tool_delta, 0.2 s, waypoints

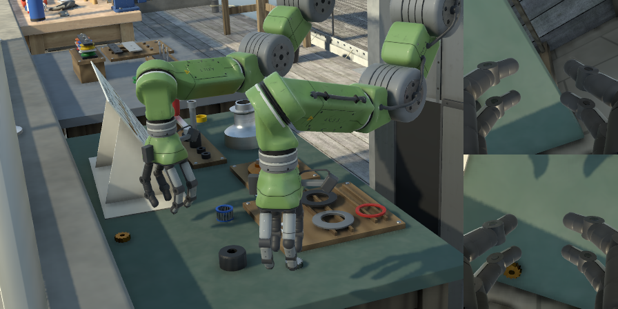R -173 621 1452, 1 100 0, 72 0 -69, 43, tips 18 -29 147, 18 29 147, -18 30 146, -18 -29 146. L 42 576 1104, 0 100 0, -21 0 -98, 42, tips 18 29 147, 18 -29 147, -18 -29 147, -18 29 147. Base. Camera 686, -3 34 94, 100 7 0

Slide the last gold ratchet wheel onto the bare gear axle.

R456470513501499498501t500501500i500500500m500500500r500500500 L500500500500500500501t500500500i500500500m500500500r500500500 B500500500
